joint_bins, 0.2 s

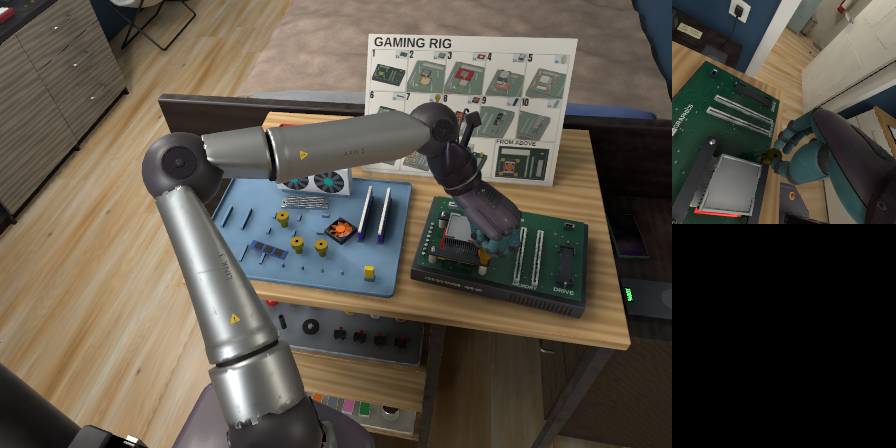R joints -42 52 -88 98 22 63 58, 463 -204 124, 0 2 -100, -22 -97 -2, 12, tips 15 34 125, 24 60 125, 6 61 126, -10 41 66, -21 39 59. Torso joints 560. Base. Camera -108 -193 774, 62 28 -73, 33 -94 -8

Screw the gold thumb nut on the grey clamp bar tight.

118 84 138 152 117 75 62 31 128 128 128 128 128 128 128 128 128 128 128 128 128 128 128 128 128 128 128
